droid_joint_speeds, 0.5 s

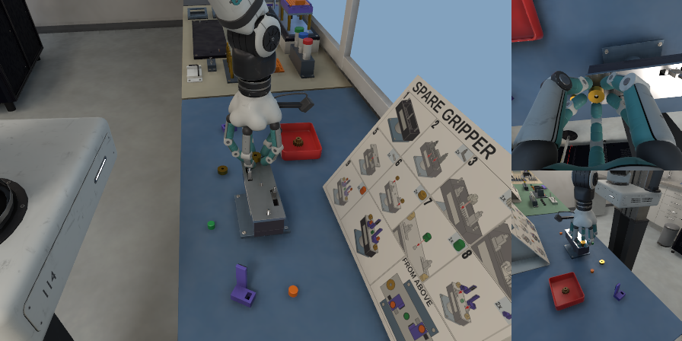R joints -44 30 117 0 34 -169, 395 329 99, 1 0 -100, -83 -56 0, 31, tips 0 -24 147, 22 -7 147, 14 19 147, -14 19 147, -23 -7 146. Torso joints 760. Camera 364 -261 548, 4 77 -64, 100 -6 0

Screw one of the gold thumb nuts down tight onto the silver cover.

[0.00, 0.00, -0.01, 0.00, 0.01, 0.74, 0.96, 0.000, 0.012, -0.001, -0.013, 0.004, -0.001, -0.010, -0.013, -0.001, 0.012, -0.013, 0.002, 0.016, 0.006, 0.001, 0.000]
